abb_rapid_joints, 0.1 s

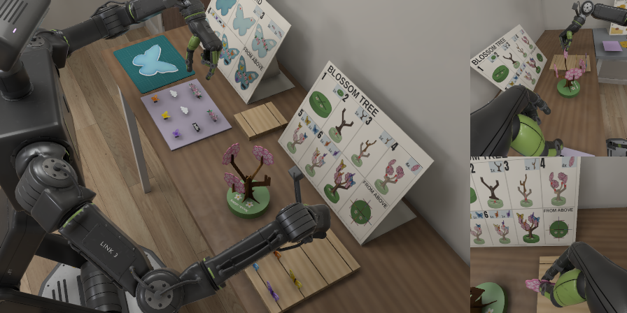R joints 53 54 -36 76 84 -72 31, 573 -329 141, -13 60 -79, 96 -11 -25, 0, tips 15 38 124, 17 50 125, 7 44 65, -10 42 58, -21 41 52. L joints 67 43 -42 95 101 -87 8, 463 134 254, -37 -29 -88, -65 76 3, 29, tips 15 -17 124, 15 -77 126, 6 -43 74, -10 -40 66, -21 -39 59. Torso joints 444. Base. Camera 207 -916 1144, 21 62 -76, 94 -33 0
T_ROB_R: MoveAbsJ [53.0,53.8,-36.0,75.9,84.0,-72.2,30.6], vmax, fine, tool0;
T_ROB_R: g_MoveTo 0.0;
T_ROB_R: Set_thumb [15.0,37.8,124.0];
T_ROB_R: Set_index [16.8,50.5,125.3];
T_ROB_R: Set_middle [6.5,44.3,64.6];
T_ROB_R: Set_ring [-9.6,41.6,57.8];
T_ROB_R: Set_little [-21.1,40.9,52.3];
T_ROB_L: MoveAbsJ [67.3,42.8,-41.9,94.5,101.1,-87.1,8.0], vmax, fine, tool0;
T_ROB_L: g_MoveTo 28.7;
T_ROB_L: Set_thumb [15.2,-16.6,124.3];
T_ROB_L: Set_index [15.4,-77.1,125.6];
T_ROB_L: Set_middle [6.3,-43.4,74.0];
T_ROB_L: Set_ring [-10.0,-40.5,65.8];
T_ROB_L: Set_little [-21.5,-38.9,59.4];
Set_torso [443.7];
Set_base [0.0,0.0,0.0];

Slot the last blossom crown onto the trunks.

T_ROB_R: MoveAbsJ [58.4,54.7,-40.3,86.5,73.4,-79.1,54.3], vmax, fine, tool0;
T_ROB_R: g_MoveTo 0.4;
T_ROB_R: Set_thumb [15.9,44.1,122.2];
T_ROB_R: Set_index [17.8,43.5,122.5];
T_ROB_R: Set_middle [6.5,44.4,64.6];
T_ROB_R: Set_ring [-9.7,41.8,57.6];
T_ROB_R: Set_little [-20.5,40.6,52.9];
T_ROB_L: g_MoveTo 28.9;
T_ROB_L: Set_thumb [15.1,-16.6,124.4];
T_ROB_L: Set_index [15.3,-77.3,125.5];
T_ROB_L: Set_middle [6.3,-43.4,73.9];
T_ROB_L: Set_ring [-10.1,-40.4,65.8];
T_ROB_L: Set_little [-21.0,-39.0,59.2];
